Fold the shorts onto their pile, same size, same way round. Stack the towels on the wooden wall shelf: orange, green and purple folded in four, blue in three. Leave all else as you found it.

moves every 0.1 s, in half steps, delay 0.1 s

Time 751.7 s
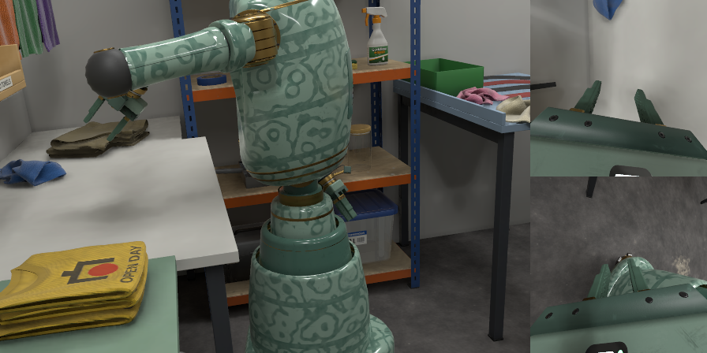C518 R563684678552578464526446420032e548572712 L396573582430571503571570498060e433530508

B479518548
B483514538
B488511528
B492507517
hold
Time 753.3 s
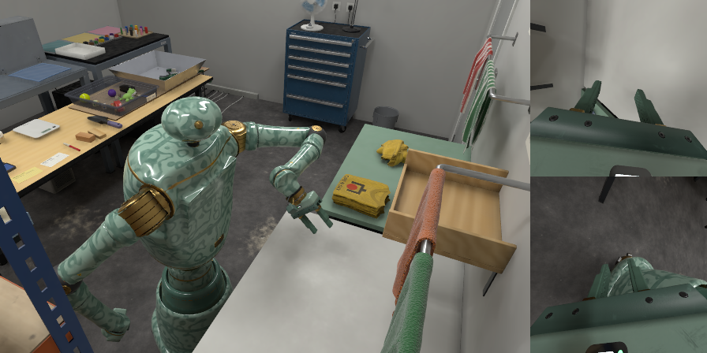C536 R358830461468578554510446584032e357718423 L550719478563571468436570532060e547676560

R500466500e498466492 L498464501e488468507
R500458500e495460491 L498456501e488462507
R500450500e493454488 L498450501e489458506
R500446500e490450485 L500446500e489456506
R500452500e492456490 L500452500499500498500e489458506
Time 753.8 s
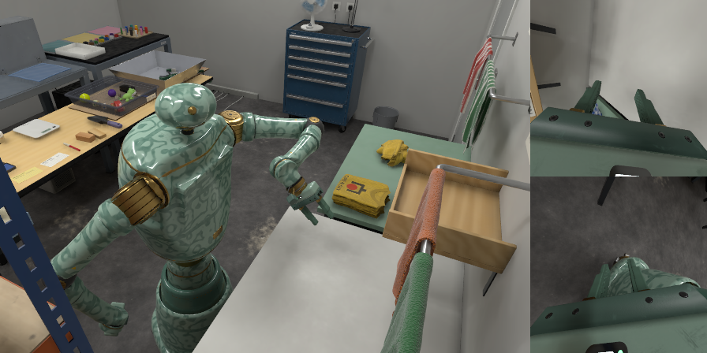C536 R358820460468578554510446584032e356708420 L550708478563571468436570531060e544667562

R498458501e494460494 L500458500e489462504
R498460501e497460495 L500460500e489462504
R500458500e495460496 L500458500e489460504
R500460500e496460497 L498458501e491460505
R498458501e495460496 L498458501e491460505
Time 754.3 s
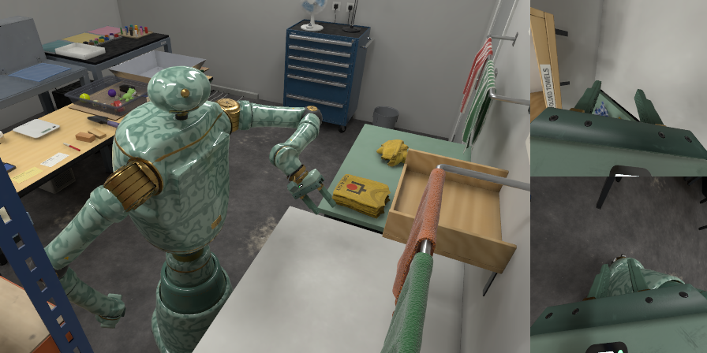C536 R358809460468578554510446584032e355697418 L550696478563570468437571531060e542657563

R500458500e497460495 L500458500e490462503
R500460500e498460496 L500460500e490462503
R500458500e498458496 L500458500e490460503
R498454501e495454496 L500454500e492458502
R500454500e495456496 L500454500e492458502
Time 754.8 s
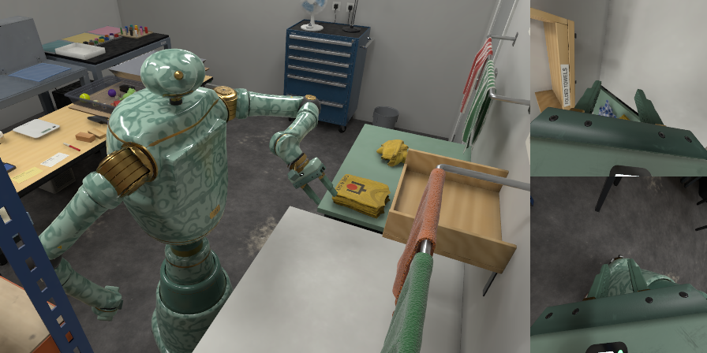C536 R358797460468578554510446584032e353684417 L550684478563570468437571531060e539644564

R500458500e498458496 L500458500e493460504
R500460500e499460498 L500460500e493460504
R498456501e498458496 L498458501e492460502
R498456501e498458496 L498458501e494460501
R500458500e500458496 L500458500e494462501
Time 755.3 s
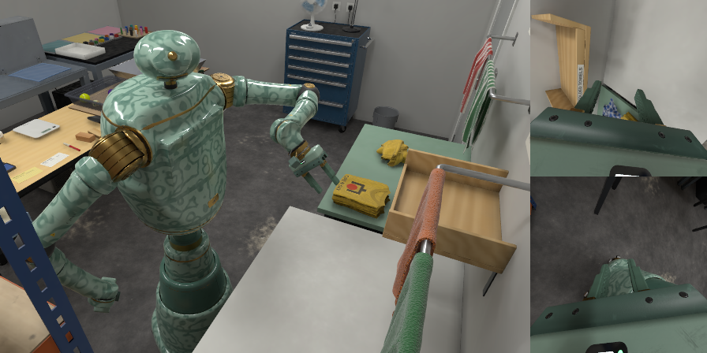C536 R358786460468578554510446584032e353676416 L550674478563570468437571531060e537635565

R500458500e500458496 L500458500501500502500e494460501
R500454500e500456496 L501456502e495460503
R498454501e498456496 L500456500e495458503
R498456501e498458496 L500456500e496460502
R498460501e501462497 L500460500e496464500
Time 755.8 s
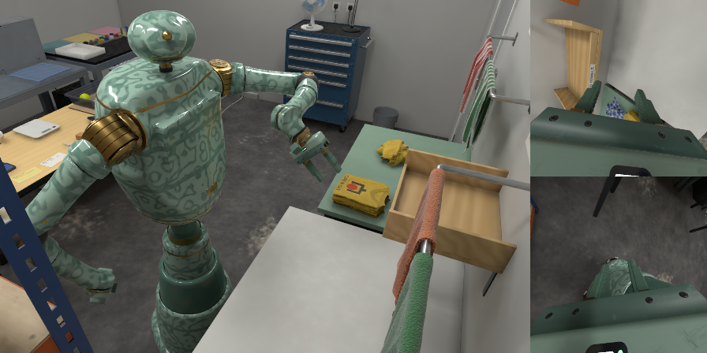C536 R358775460468578554510446584032e353664415 L550663478563571468436570531060e536625565

R500458500e501460497 L500460500e496462502
R500458500e501460497 L500460500e496462502
R498458501e503460496 L500460500e496464502
R499458498e503458496 L500458500e496464502
R499456498e503456496 L500456500e496460502
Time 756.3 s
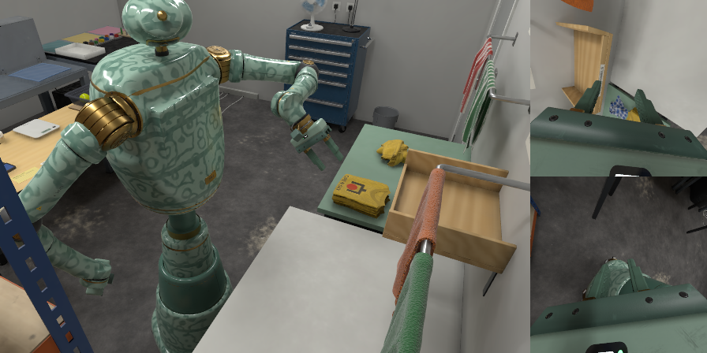C536 R358764461468578554510446584032e353654414 L550652478563571468436570532060e535615565

R500456500e503458496 L500456500e496460502
R499460503e505460497 L500460500e496464502
R501466502e507466501 L501466502e496468502
R500474500e507474501 L501474502e496478502
R500482500e505482497 L500484500
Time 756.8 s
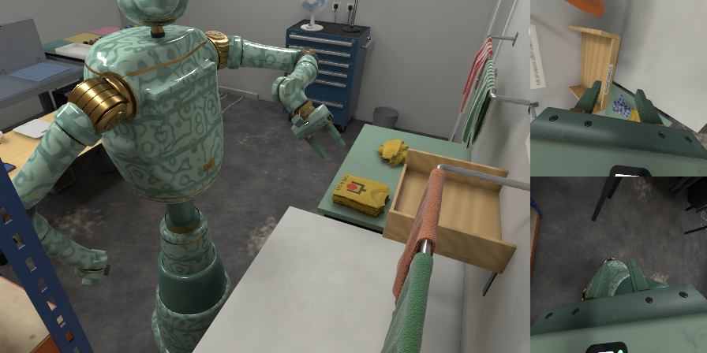C536 R358754461468578554510446584032e354643414 L550642478563571468436570531060e534605565

Re503492494 L498492501
L500496500
R500498500
hold
hold
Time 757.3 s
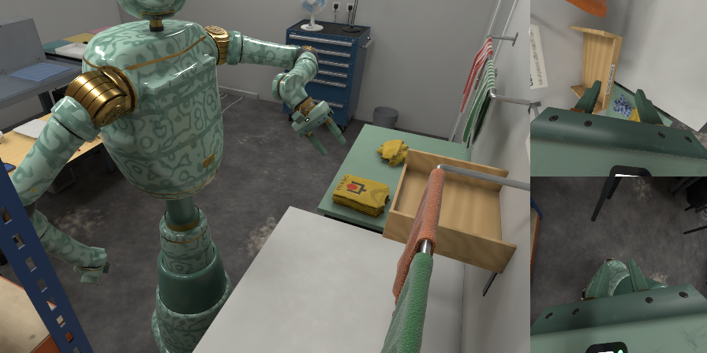C536 R358751461468578554510446584032e355641413 L550640478563571468436570531060e533604566

R520504496499498498500 L502496499
R546510488499496494503 L503492496
R577514482499494489500 L505488493
R596516479499492487500 L509486491
R606516476498492485500 L510486490
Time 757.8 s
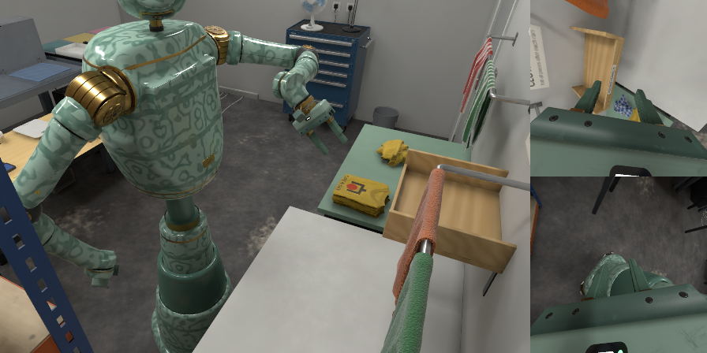C536 R369754458471580552504446584035e358643413 L551638477563571468436571531060e534603565

R607512475498492483500 L509486491
R609508474498490483500 L509486491
R609504474498490483503 L509486491
R609498474498490483500 L509486491
R607494475496490484500 L509486491500498500500
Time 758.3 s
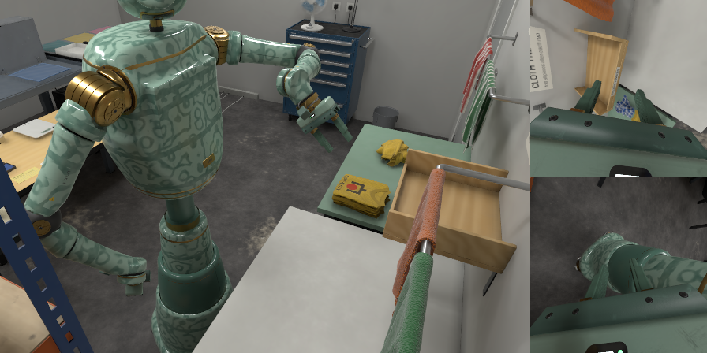C536 R397756451478585549489448585038e368650411 L553635474563571468436571531060e534601563

R608490472496490484500 L508486489
R607490471496490484500 L508484489
R607488471496488484500 L509484491
R606484473494488485503 L509486491
R604478472494488485500 L509486491
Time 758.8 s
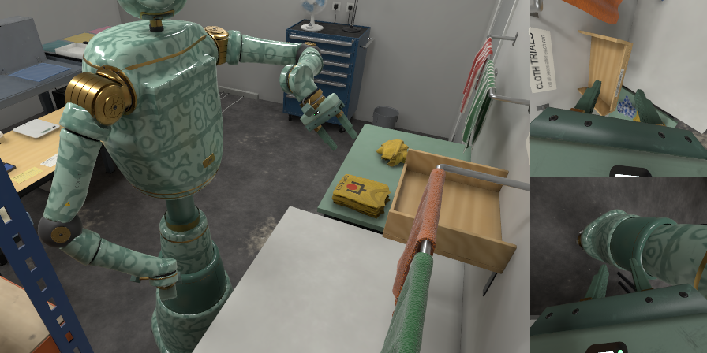C536 R426754443486589544473454585038e380654408 L555631472563571469436571531060e535599560

R604472472494490485500 L509486491
R601468472491490484500e545508495 L509486491
R601464472491488484500e545506495 L509486491
R599460473491488484500 L508486489
R601458472491488484504 L509486491
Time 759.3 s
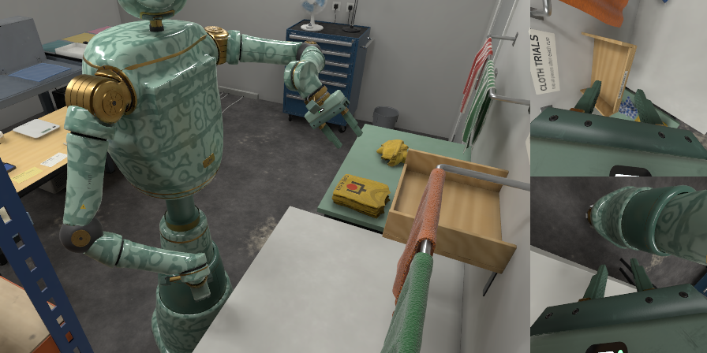C536 R453746436495593537459465584041e393656406 L558628469563571469436571531060e535598557

R599454473491488484500 L509486491
R597450474491488484500 L508486489
R593446474490488485500 L508484489
R585448476491490487500 L507486492
R554466486495494491500 L504490495
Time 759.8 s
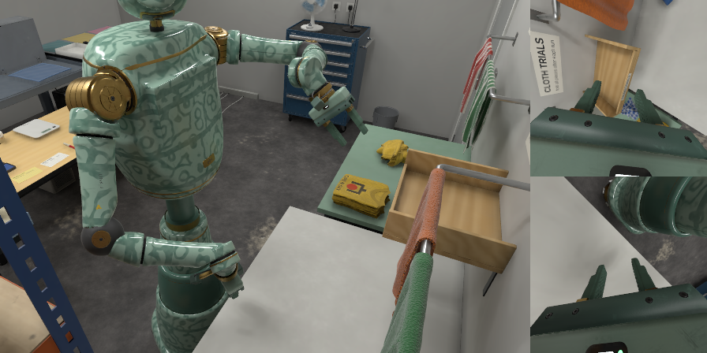C536 R478733429504596528446478581045e407655404 L560624466563571469436571531060e535596555

R519486494498498496500
hold
hold
L498500501
hold
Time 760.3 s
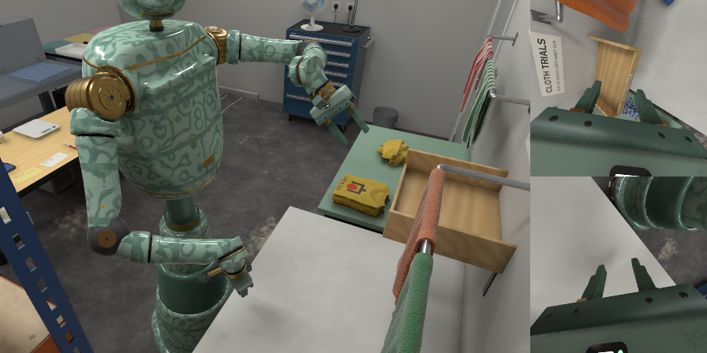C536 R483730427506596527444481580045e411654403 L561624466563571469436571531060e535595554

L501502502
hold
hold
hold
R536474491494496494500 L503494496
R572448481489490488503 L507488492
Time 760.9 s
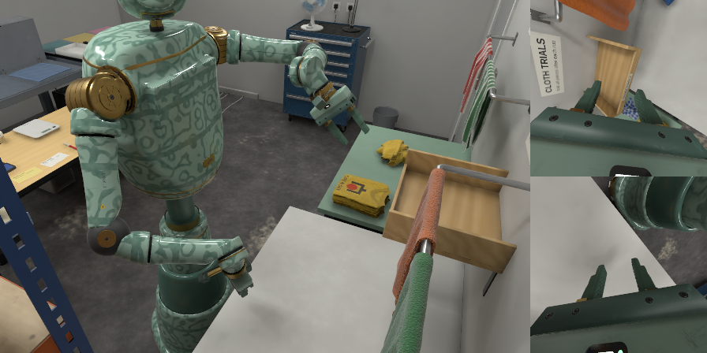C536 R483730427506596527444481580045e411654403 L561624466563571469436571531060e535595554

R588432477487488484500 L510486490
R585430476488488486504 L510488490
R580426476488490486500 L507486492
R577422478487490484505 L507484492
R574418482485490485500 L509484491
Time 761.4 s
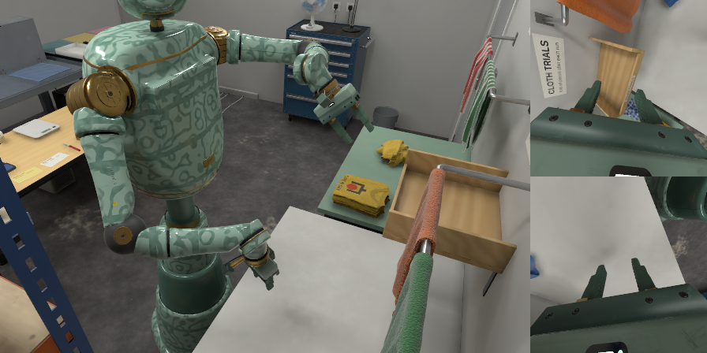C536 R505712421516597517434498575045e425649400 L563621463563571469436570531060e535594551

R573416480485490485500 L509484491
R571414479485490485500 L509486491
R567412481483490486500 L509486491
R562410484483490486500 L506486490
R560408485482492485504 L506486490
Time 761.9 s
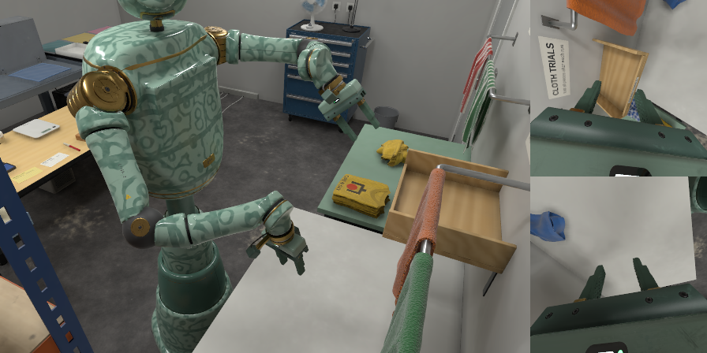C536 R522692416526596506429515569050e435643398 L566617461563571469436571531060e535592549

R557404487482492485500 L509486491
R553402489483492486500e540468503 L509486491
R551400488483492486500 L509486491
R549400489482492485500 L506486490
R544396489481492486500 L506486490
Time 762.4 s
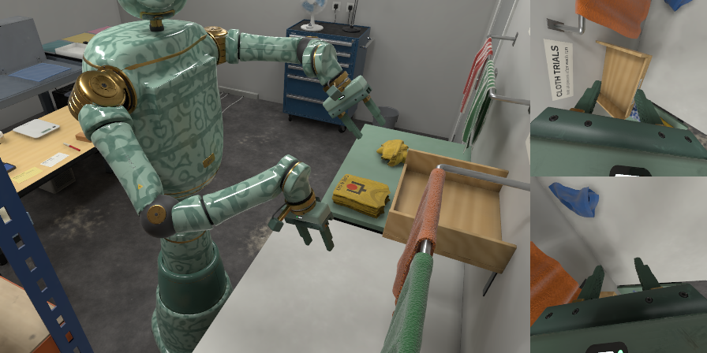C536 R536667412538592495427534559054e446634398 L568614458563571469436571531060e535590546

R540394494481494486503 L506486490
R534392495481494486500 L509484491
R530392497481494486500 L509484491
R527390499481494486500 L507486492
R523388501480496484500 L507486492
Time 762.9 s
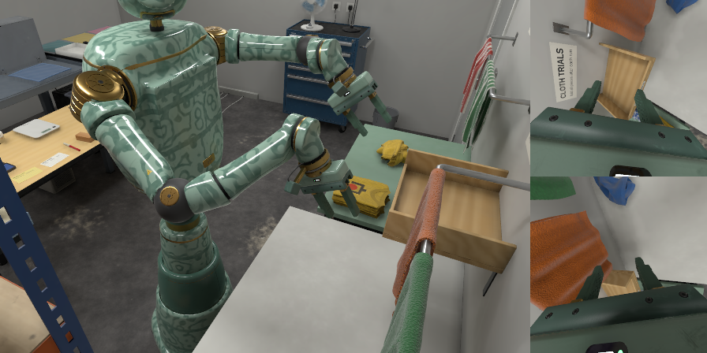C536 R547636410552583481430554546057e457619398 L570610455563571469436571531060e534588542

R519388501478496485500 L509486491
R517392502479496487503 L507486492
R513412502484496488500 L505490493
R508436502488498491500 L504492495
R504464503
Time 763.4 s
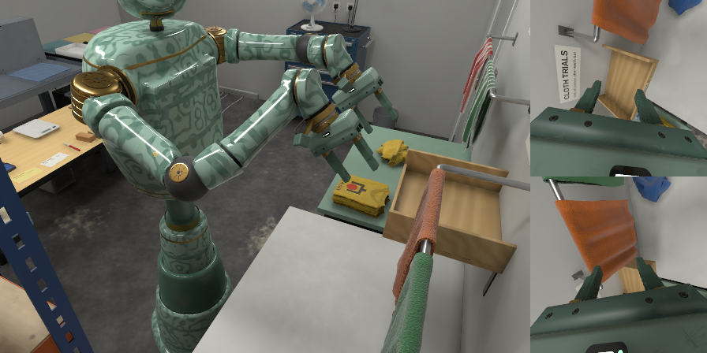C536 R552612410561573470435568534060e462609398 L572607453563571469436571531060e534587540

L499496498
R498498501
hold
hold
hold
hold
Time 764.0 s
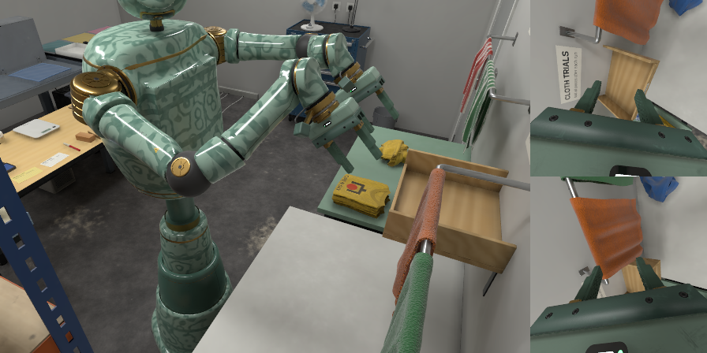C536 R552608411563571468436570532060e463607399 L572607452563571469436571531060e534587539

hold
L498498501
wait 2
L498498501 B501499500
B504495500
R498500501 B508489501
B513483501
B517479501
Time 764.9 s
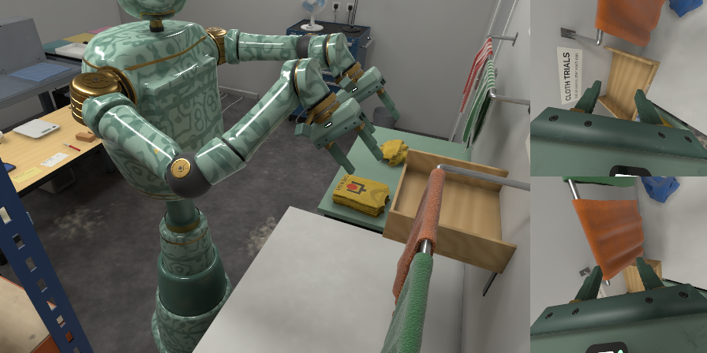C536 R553607408563571468436570531060e464607396 L573606450563571469436571531060e534586537

B520475501
B521472501
B523470502
B524469502
B524469502
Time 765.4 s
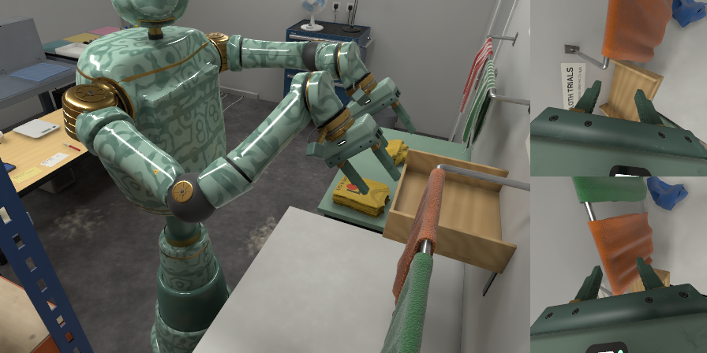C536 R557608391563571469436570531060e468607380 L577607433564571469436571530060e538586521

B522471501
B520474501
B517478501
B513483501
B509488501
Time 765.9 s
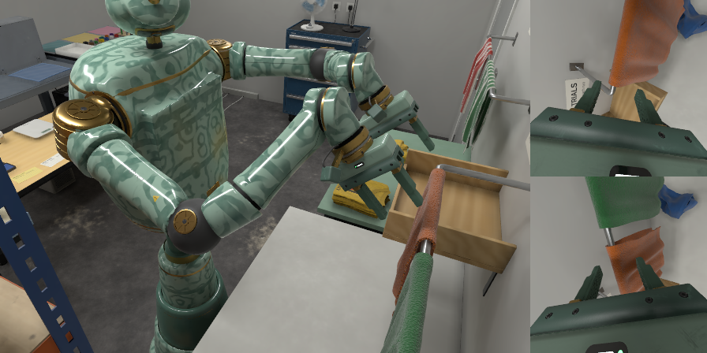C536 R561608374563571469436570531060e472607362 L581607416564571470436571530060e541586504

B505494500
hold
hold
hold
hold
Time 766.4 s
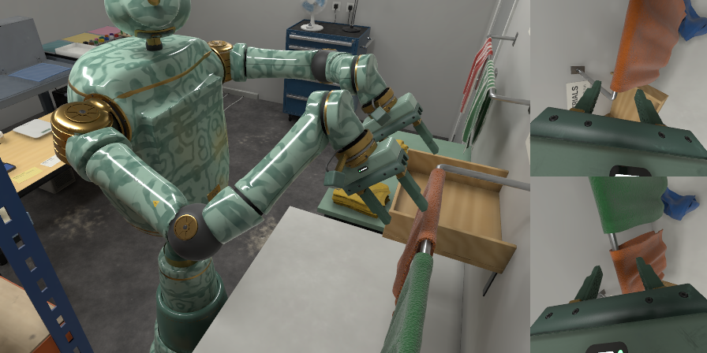C536 R562608372563571469436570531060e473607358 L581607414564571469436571530060e542586500

hold
hold
hold
hold
R506502503 L504504500
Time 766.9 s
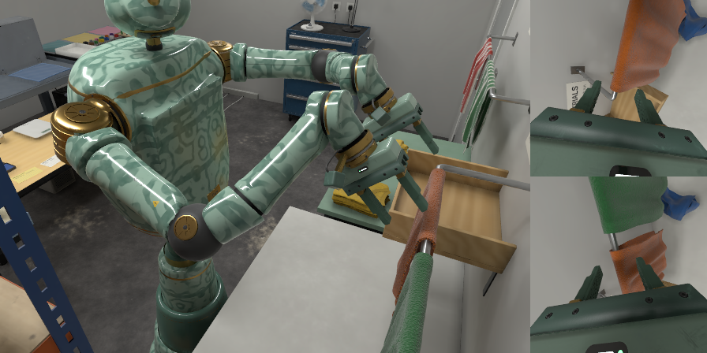C536 R562608371563571469436570531060e473607358 L581607413564571469436571530060e542586500

R515508503 L512512498
R525516504 L521522497
R531520503499500498496 L528528496500500500496
R531524499 L527530492500502500500
R527526492499498498490 L528530489500502500490
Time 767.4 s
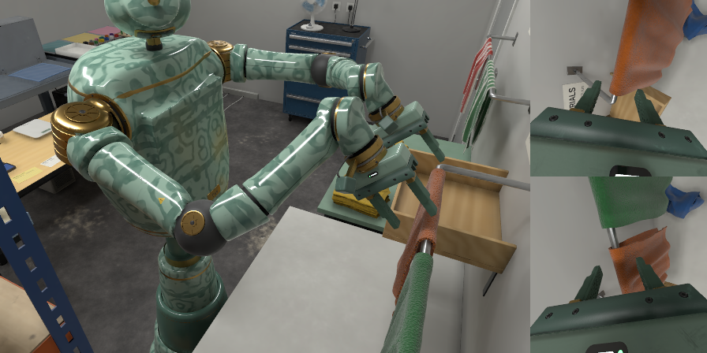C536 R567611372563571469436571531060e475607361 L586612412564571469436571530056e542589499

R525528486 L527530487
R525526486 L525528488
R522522490 L520522491
R515516494 L515518494
R505508497
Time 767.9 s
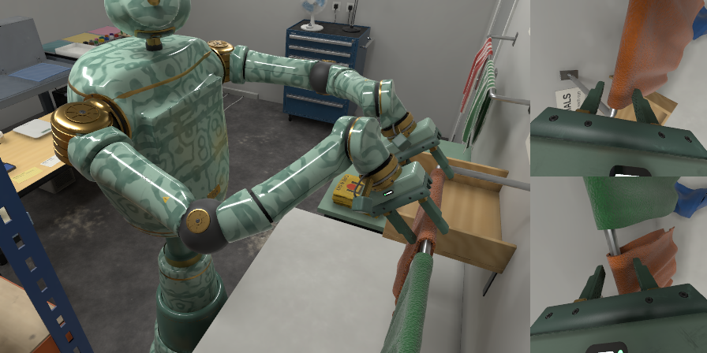C536 R574619369564571469436571530050e476608363 L593619409563571469436570531050e541593496

R499502498500500500497 L500500500499500498497
hold
hold
hold
hold
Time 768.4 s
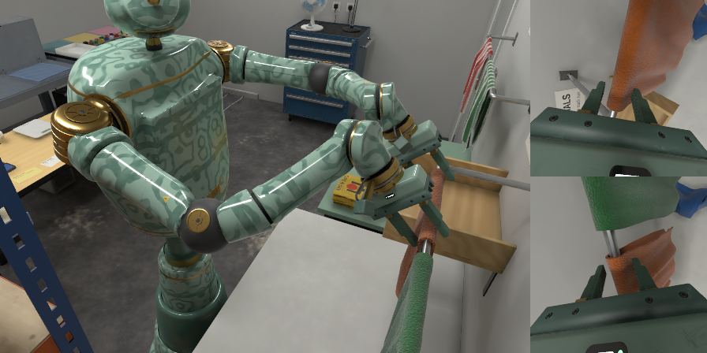C536 R574619369564571469436571530047e476608363 L594619409564570469436571531047e541594495

R498498501500500500497 L498500501500500500497
hold
R498498501500500500497 L497498499500500500497
hold
R500500500500500500497 L500498500500500500497
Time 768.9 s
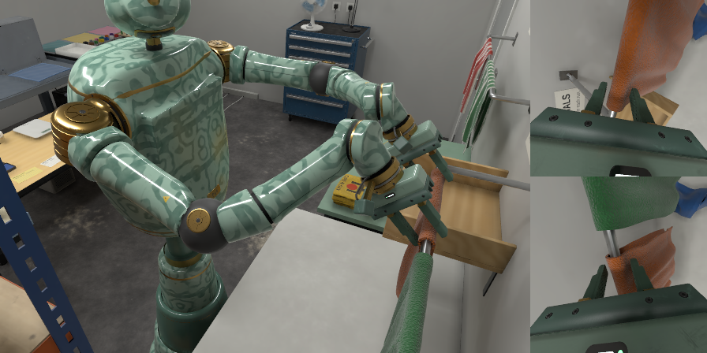C536 R574619369564571469436571530041e476608363 L593619409564571469436571531041e541594495

hold
R498498501500500500497 L498500501500500500497
R498498501
R498498501500500500497 L498498501500500500497
hold
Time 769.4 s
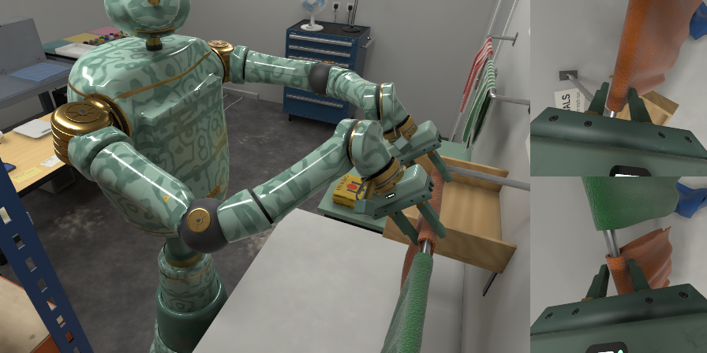C536 R574619369564571469436571530032e476608363 L594620409564571469436571531032e541594495

R498500501500500500497 L500498500500500500497
hold
R500498500500502500497 L498500501500500500497
R500498500
R498498501499500498497 L498500501500500500497
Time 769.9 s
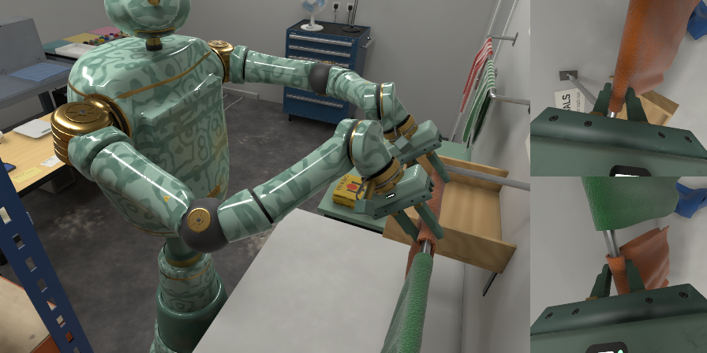C536 R575619369563571469436570531026e476608364 L594619409564571469436571531026e541594495

hold
R498500501500500500497 L498500501502500499497
hold
R498498501500500500497 L498500501500500500497
hold
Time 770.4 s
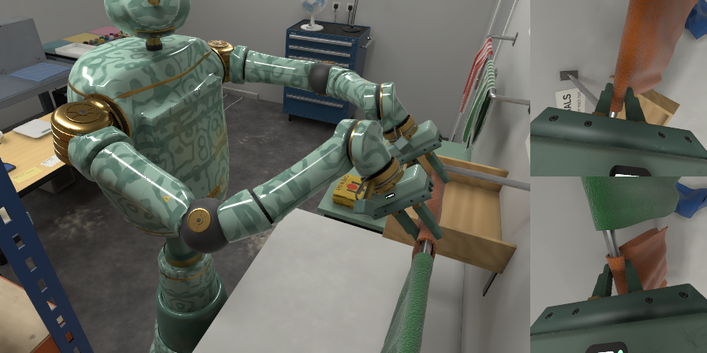C536 R574619369563571469436571531022e476609363 L594619409564570469437571531021e541593495

hold
hold
hold
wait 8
R496496502 L496498502
R495494503 L495496503
